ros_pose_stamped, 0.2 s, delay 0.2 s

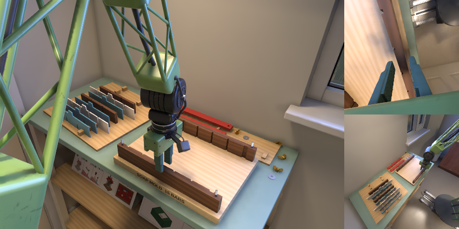R 655 -70 83, 0 -1 -100, -94 33 0, 31. Base. Camera 121 -242 632, 80 23 -55, 29 -96 3
pose: {position: {x: 0.6555, y: -0.0695, z: 0.0828}, orientation: {x: 0.579, y: -0.815, z: 0.003, w: 0.004}}
gripper: {position: 0.0306}
base: {forward: 0.0000, left: 0.0000, turn_left: 0.000}

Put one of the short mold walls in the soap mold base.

pose: {position: {x: 0.7146, y: -0.0167, z: 0.1129}, orientation: {x: 0.573, y: -0.819, z: 0.003, w: 0.003}}
gripper: {position: 0.0246}
base: {forward: -0.0001, left: 0.0002, turn_left: 0.000}
